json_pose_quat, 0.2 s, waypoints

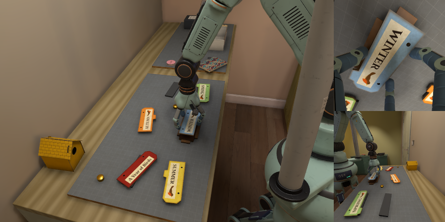R 352 222 56, 2 0 -100, 69 72 1, 75, tips 0 -48 147, 39 23 147, -38 23 147. Base. Camera -254 610 690, 70 -35 -63, -48 -88 -5
{"arm": {"position": [0.352, 0.222, 0.056], "rotation": [0.008, 0.373, 0.928, 0.004], "gripper": 0.075, "thumb": [0.000, -0.048, 0.147], "index": [0.039, 0.023, 0.147], "middle": [-0.038, 0.023, 0.147]}, "base": [0.000, 0.000, 0.000]}

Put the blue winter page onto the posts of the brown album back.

{"arm": {"position": [0.352, 0.222, 0.050], "gripper": 0.073, "thumb": [0.000, -0.045, 0.146], "index": [0.039, 0.022, 0.147], "middle": [-0.039, 0.021, 0.147]}}
